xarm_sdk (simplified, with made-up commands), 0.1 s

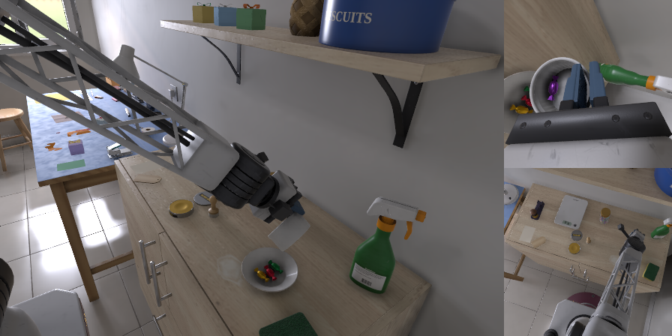R 625 -105 148, 76 -10 -65, 58 -35 73, 9. Camera 227 -482 544, 52 71 -48, 82 -57 4
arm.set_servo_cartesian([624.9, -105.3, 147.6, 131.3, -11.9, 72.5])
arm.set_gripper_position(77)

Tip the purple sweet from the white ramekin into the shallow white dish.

arm.set_servo_cartesian([612.8, -105.5, 143.6, 130.6, -2.7, 76.1])
arm.set_gripper_position(3)
